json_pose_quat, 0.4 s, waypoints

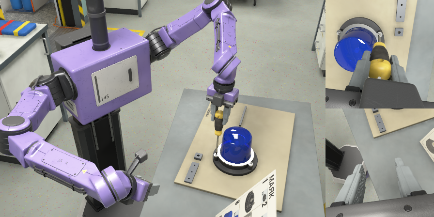R 561 -200 1081, -24 67 -71, 94 34 0, 50. L 493 177 1075, 2 -6 -100, -94 -33 0, 32. Base. Camera 1110 -572 1864, -62 50 -61, 64 76 -3
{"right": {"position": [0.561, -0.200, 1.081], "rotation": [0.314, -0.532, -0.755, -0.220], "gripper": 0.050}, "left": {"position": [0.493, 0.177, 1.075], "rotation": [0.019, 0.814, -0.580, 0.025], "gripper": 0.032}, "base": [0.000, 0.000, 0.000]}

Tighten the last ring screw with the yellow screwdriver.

{"left": {"position": [0.506, 0.183, 1.182], "rotation": [0.015, 0.883, -0.469, 0.028], "gripper": 0.000}}
